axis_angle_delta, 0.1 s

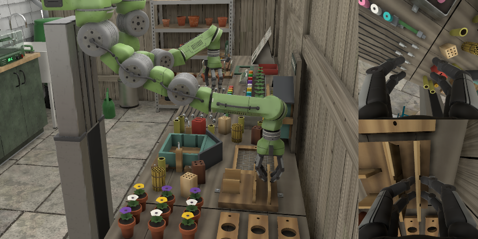R 669 -194 72, 0 0 -100, 100 -1 0, 7, tips 18 -12 147, 18 12 147, -18 12 147, -18 -12 147. L 401 479 211, 0 0 -100, 47 -88 0, 56, tips 18 36 147, 18 -36 146, -18 -36 146, -18 36 146. Base. Camera 609 -1493 771, -18 92 -35, 98 18 -3

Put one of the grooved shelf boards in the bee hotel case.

right position: 0.0 0.0 0.0; gripper: 0.0; thumb: 0.0 1.4 -0.7; index: 0.0 -1.8 -0.9; middle: 0.0 -1.8 -0.9; ring: 0.0 1.8 -0.9
left position: 0.0 0.0 0.0; gripper: 5.6; thumb: 0.0 0.0 0.0; index: 0.0 0.0 0.0; middle: 0.0 0.0 0.0; ring: 0.0 0.0 0.0
base: 0.0 0.0 0.0
